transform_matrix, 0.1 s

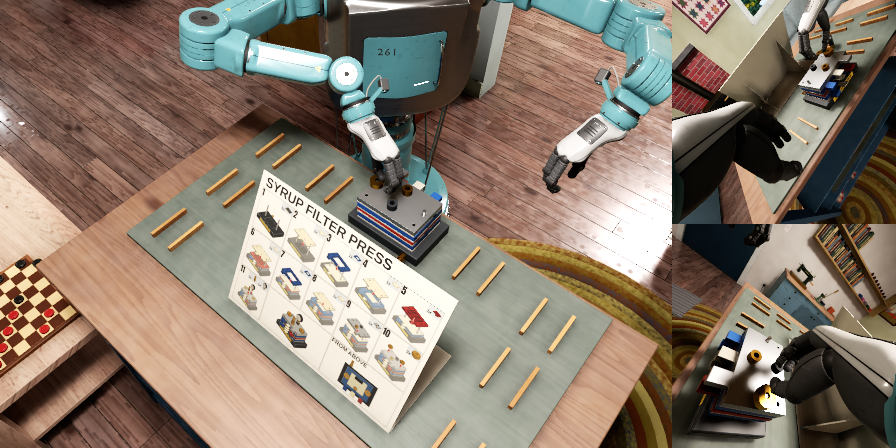R 529 -102 147, 15 6 -99, 91 38 16, 21, tips 16 34 122, 23 69 124, 6 70 123. L 621 219 209, 0 0 -100, -41 91 0, 34, tips 15 -22 124, 21 -71 125, 4 -71 125. Base. Camera 1297 -248 1012, -61 3 -79, 10 99 -3
right matrix: -0.388 0.910 0.150 0.529 0.922 0.384 0.055 -0.102 -0.007 0.159 -0.987 0.147; gripper: 0.021; thumb: 0.016 0.034 0.122; index: 0.023 0.069 0.124; middle: 0.006 0.070 0.123
left matrix: -0.910 -0.414 -0.002 0.621 -0.414 0.910 0.001 0.219 0.002 0.002 -1.000 0.209; gripper: 0.034; thumb: 0.015 -0.022 0.124; index: 0.021 -0.071 0.125; middle: 0.004 -0.071 0.125
base: 0.000 0.000 0.000

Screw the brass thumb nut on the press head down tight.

right matrix: -0.667 0.740 0.091 0.524 0.745 0.662 0.080 -0.105 -0.001 0.121 -0.993 0.146; gripper: 0.042; thumb: 0.015 0.018 0.124; index: 0.023 0.075 0.125; middle: 0.006 0.076 0.125
left matrix: -0.910 -0.414 -0.002 0.620 -0.414 0.910 0.001 0.219 0.001 0.002 -1.000 0.210
